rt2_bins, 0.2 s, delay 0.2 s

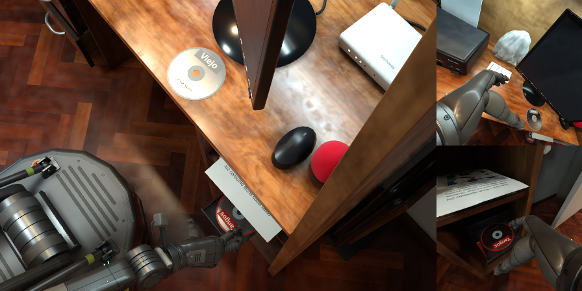R 369 -348 518, 50 35 -79, 63 -78 5, 96, tips 15 -12 123, 24 106 124, 6 107 126, -10 41 66, -22 39 59. L 489 152 1038, 22 -82 -53, -87 -41 27, 96, tips 15 12 123, 21 -106 124, 4 -106 125, -13 -107 122, -28 -104 102. Camera 296 -531 1658, 17 28 -94, 78 -62 -4

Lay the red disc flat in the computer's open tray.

0 111 128 138 128 128 128 0 128 128 128 128 128 128 128 128 128 128 128 128 128 128 128 128 128 128 128 128 128 0 128 128 128 128 128 128 128 128 128 128 128 128 128 128 128
